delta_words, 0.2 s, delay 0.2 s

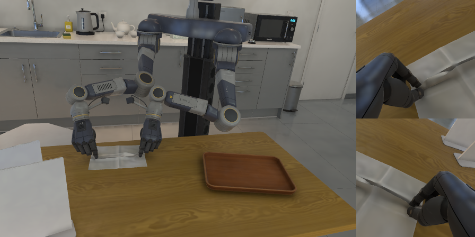R -274 568 882, 25 97 5, 18 1 -98, 0, tips 16 39 124, 17 52 126, 6 44 66, -10 41 59, -21 40 53. L -106 568 914, -26 97 -4, -18 -1 98, 0, tips 15 -39 124, 16 -53 126, 6 -45 65, -10 -42 58, -22 -41 52. Camera 583, 3 41 91, 100 -7 0

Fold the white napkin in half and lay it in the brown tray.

R left 1 up 25 away 1 tipaway 0 open 1t500506498i501492497m500501501r500501499l500501500 L right 1 up 27 tipaway 0t500494499i502508498m500500501r500500501l500500501
